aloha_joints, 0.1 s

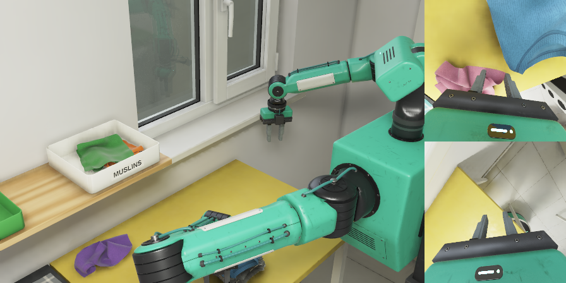R joints 100 37 -114 81 101 -73 -109, 682 -256 943, 0 0 -100, -50 -87 0, 34. L joints 91 77 -125 135 65 -67 28, 346 344 832, -1 0 -100, -58 -82 0, 42. Torso joints 648. Base. Camera -458 1077 1907, 65 -58 -49, -67 -75 0
[1.583, 1.340, -2.180, 2.354, 1.127, -1.162, 0.494, 0.39, 1.742, 0.647, -1.992, 1.422, 1.758, -1.275, -1.903, 0.31, 0.648, 0.000, 0.000, 0.000]

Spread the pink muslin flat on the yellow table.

[1.485, 1.333, -2.135, 2.336, 1.075, -1.137, 0.508, 0.39, 1.739, 0.647, -1.993, 1.421, 1.757, -1.272, -1.902, 0.31, 0.649, 0.000, 0.000, 0.000]
